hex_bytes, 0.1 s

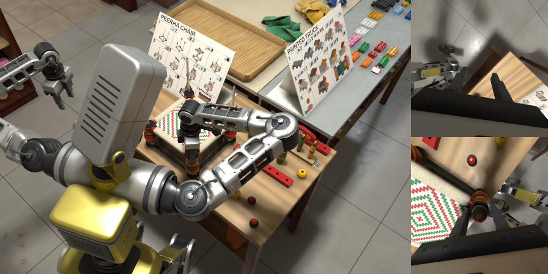R -44 1030 748, 0 100 0, 9 0 -100, 48. L -501 957 928, 0 100 0, 27 0 96, 54. Base. Camera 1899, 0 78 62, 100 0 0

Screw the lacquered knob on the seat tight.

8148047E87FF7FD7E4916800800800800800800822800800800
